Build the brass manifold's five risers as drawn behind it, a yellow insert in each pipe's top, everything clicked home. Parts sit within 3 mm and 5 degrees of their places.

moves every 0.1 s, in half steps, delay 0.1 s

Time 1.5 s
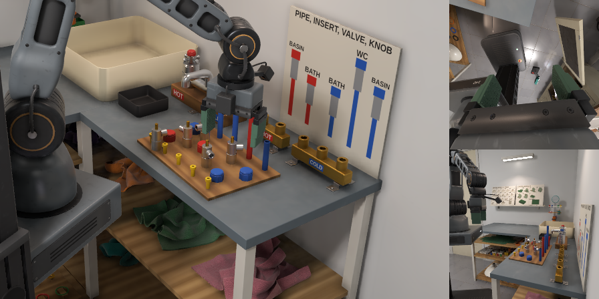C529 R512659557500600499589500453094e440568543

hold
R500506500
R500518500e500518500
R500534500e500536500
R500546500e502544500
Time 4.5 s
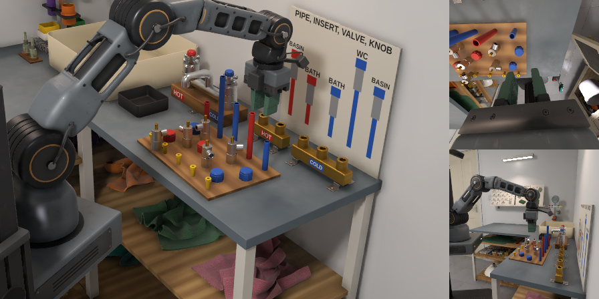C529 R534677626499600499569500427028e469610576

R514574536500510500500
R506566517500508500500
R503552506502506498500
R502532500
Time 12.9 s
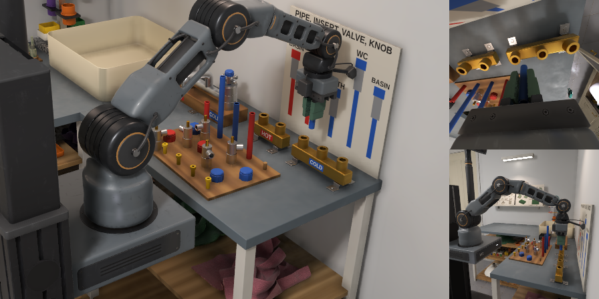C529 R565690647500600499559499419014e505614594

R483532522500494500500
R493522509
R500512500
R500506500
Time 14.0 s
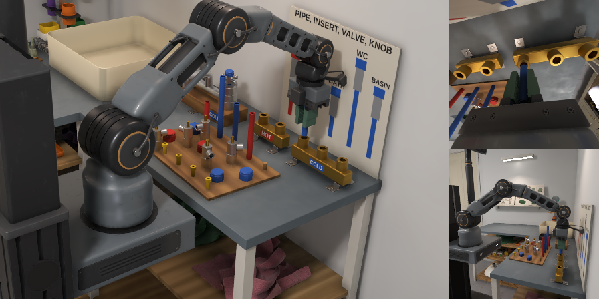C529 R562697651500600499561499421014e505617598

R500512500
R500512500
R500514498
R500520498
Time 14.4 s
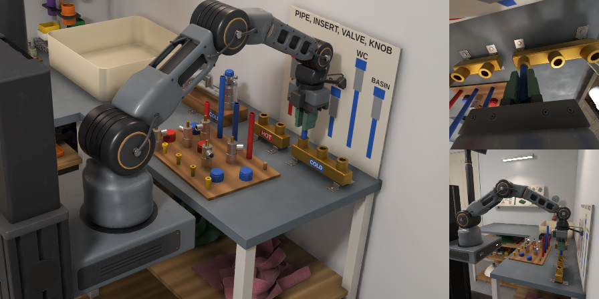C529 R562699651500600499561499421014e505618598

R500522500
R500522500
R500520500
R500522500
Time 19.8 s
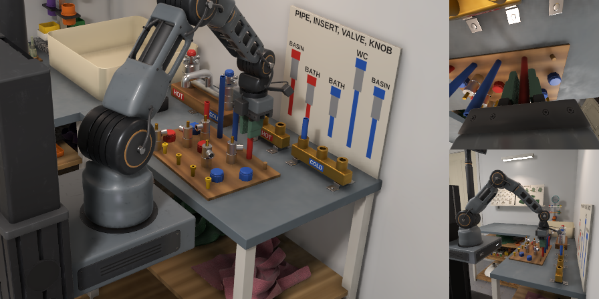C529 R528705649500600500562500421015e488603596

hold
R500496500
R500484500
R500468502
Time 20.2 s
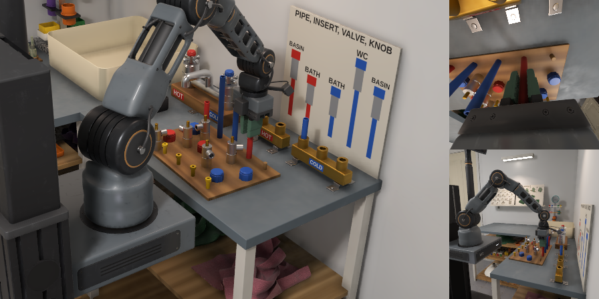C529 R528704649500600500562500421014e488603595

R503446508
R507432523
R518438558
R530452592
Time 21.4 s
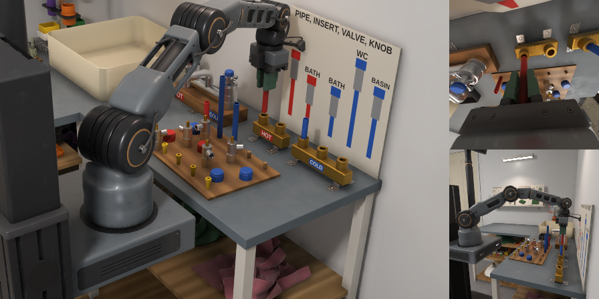C529 R539687682500600500561500421014e494623611

R500506500
hold
hold
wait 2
R500502498
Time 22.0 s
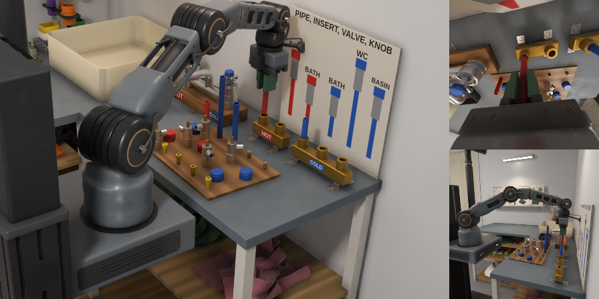C529 R539688682500600500561500421014e494624612

R498506496
R500508496
R500510498
R500516500
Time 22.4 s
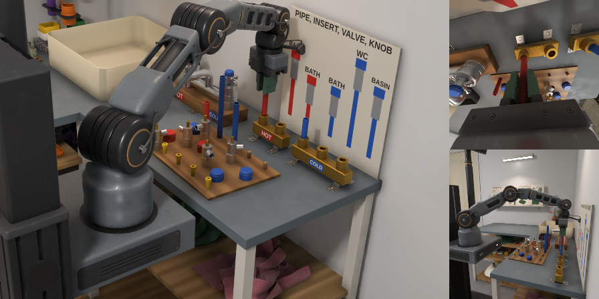C529 R539689682500600500561500421014e494623612

R500522500
R500524500
R500520500
R500520500
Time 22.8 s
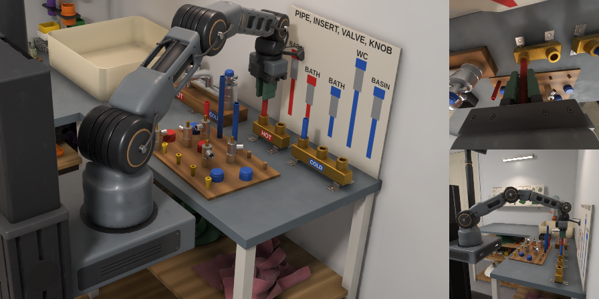C529 R539693682500600500562500421014e494625612

R500522500
R500532498
R500544498
R500522500
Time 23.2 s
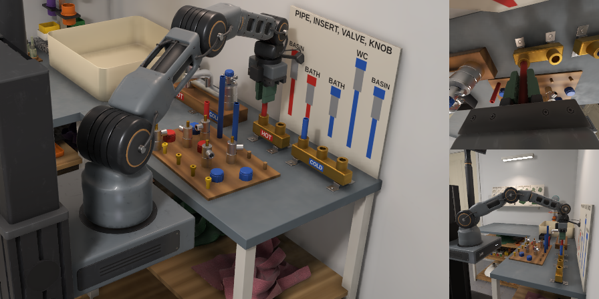C529 R538695682501600501562500421014e495625612

R500498498
R500492498
hold
hold
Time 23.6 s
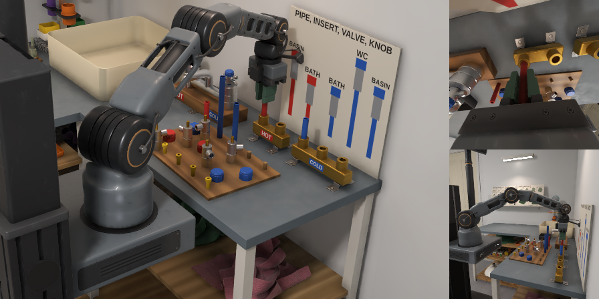C529 R539695682501600500562500421014e494625612

R500492498500500502511
R500494498
hold
hold
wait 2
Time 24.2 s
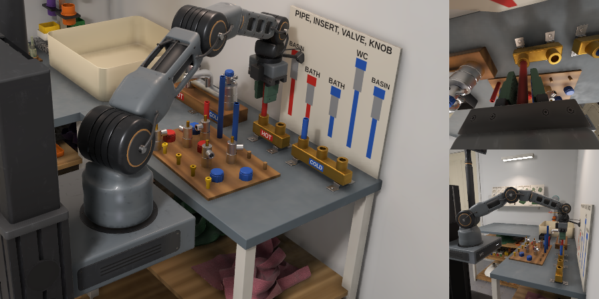C529 R539695682500600500562500421025e495625612

R498498500
R498494500
R498484500
R500468500
R498440498
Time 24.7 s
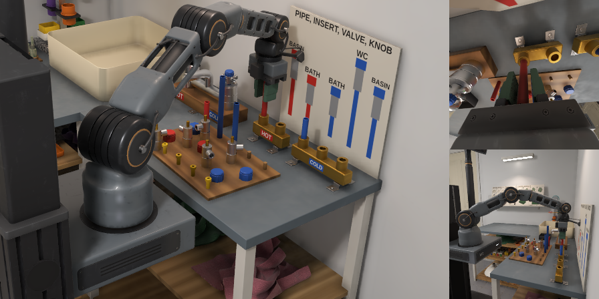C529 R538693682500600500562500421025e494625612

R491416493
R476406483
R461412471500500498503
R442442461502500496500
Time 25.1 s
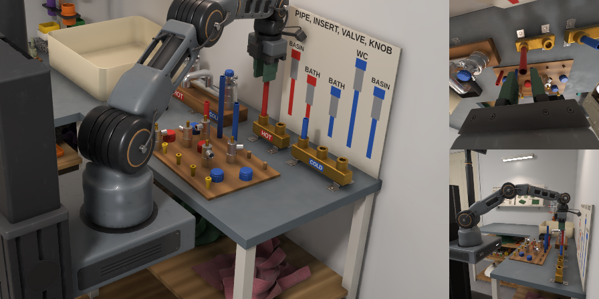C529 R536677680500600500562500421025e491617608

R426474459505500494500
R413492486505500494500
R409500520505500493500
R416514553505500493500
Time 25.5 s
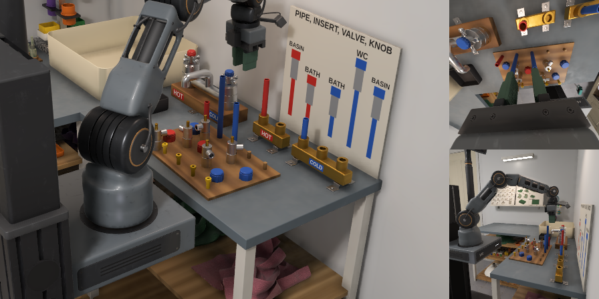C529 R520668673504600504562500421028e480601598

R426528568507500493500
R445558562507500491500
R463586546507500491500
R479596528507500493500
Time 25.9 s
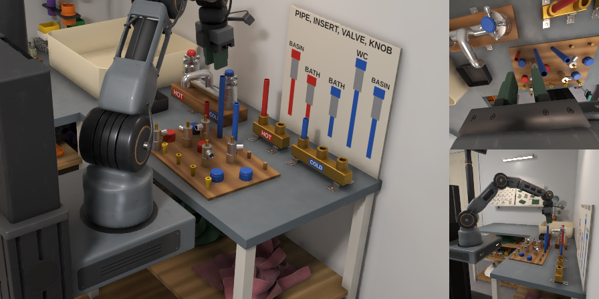C529 R504675686511599508562500421028e474604604

R490588513505500494500
R497568506504500496500
R500550502
R500530500
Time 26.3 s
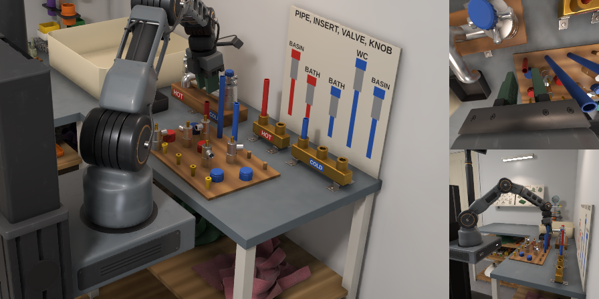C529 R501694690516598512562500421028e473610610

R500518498500500498500
R500510498
R500506500
hold
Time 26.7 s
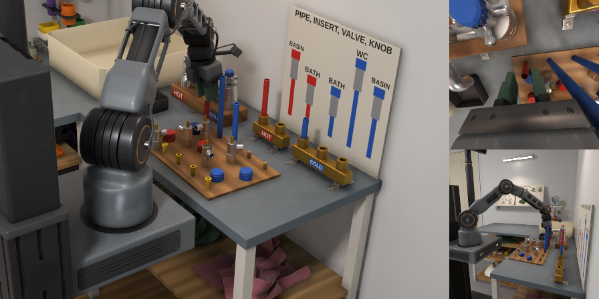C529 R501699690517598513562500421028e473611612

hold
hold
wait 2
R500512500
R500526500
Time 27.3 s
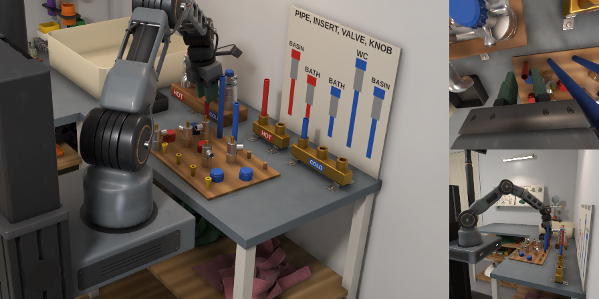C529 R501699690517598513562500421028e473611612

R500546500
R502556500
R500550500
R500532500500500500472
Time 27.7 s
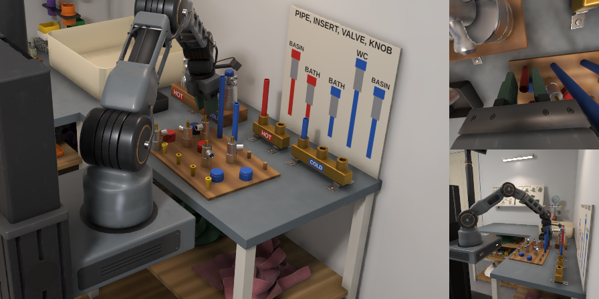C529 R501710690517598512562499421028e474615615

R500514500
hold
hold
R500500498
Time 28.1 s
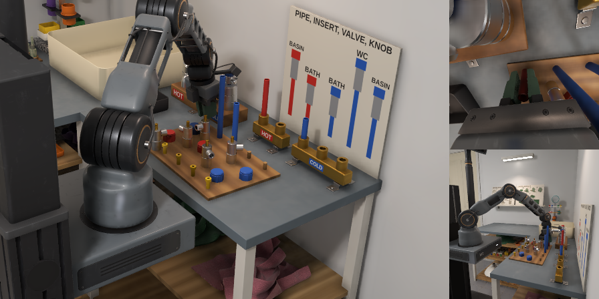C529 R501713690517598512562499421015e474617616

hold
R500498500
R500486500
R500470500
R500440500
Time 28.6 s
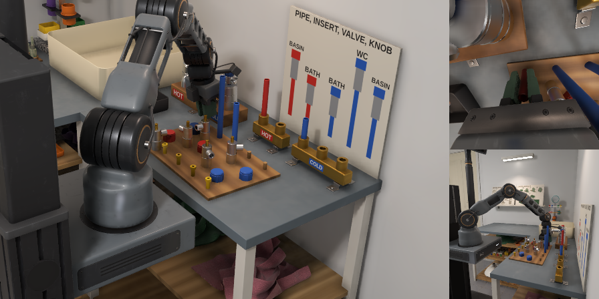C529 R501712690517598512562499421014e474617616

R502414500
R504392498
R508382497
R517380494
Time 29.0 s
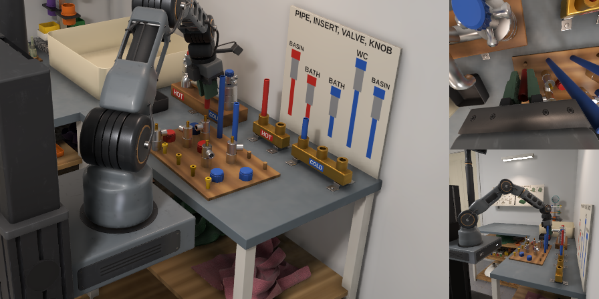C529 R501694690517598513562500421014e473609610

R527386489
R542406483
R557434476
R576476468
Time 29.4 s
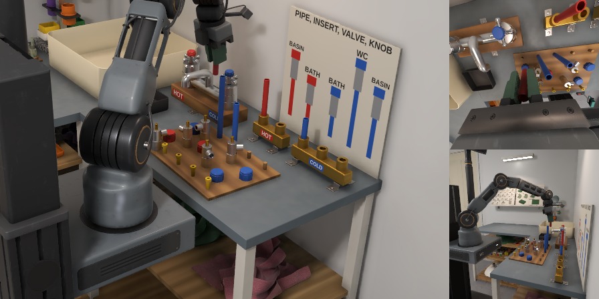C529 R507669688517598512562500421014e473603603

R591514462
R599536457
R604542455
R601550457
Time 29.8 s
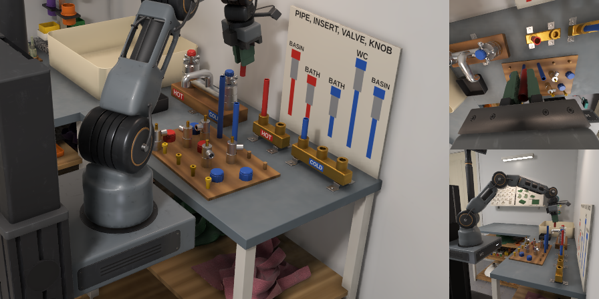C529 R526670680516598512562500421014e481603600

R593560460
R572568468
R549572477
R525566489
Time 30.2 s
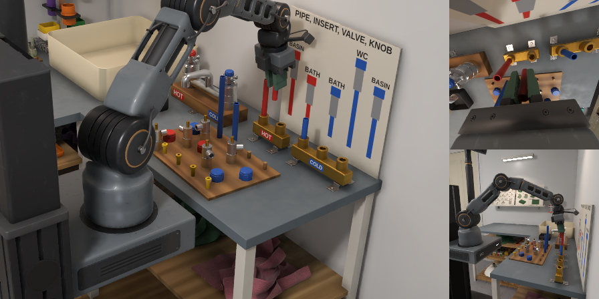C529 R546683671516598512562500421014e491608600

R511552495
R502532498502500500500
R502518498
R500510500
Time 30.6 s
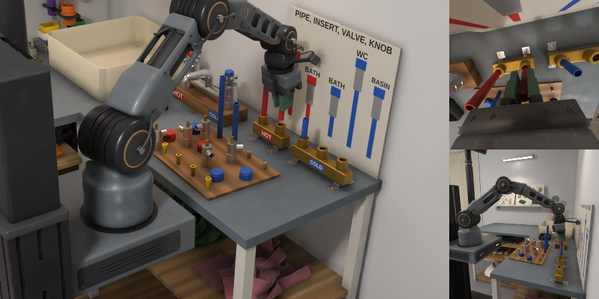C529 R550695669516598513562500421014e495612602

R500506500
hold
R500500500
hold
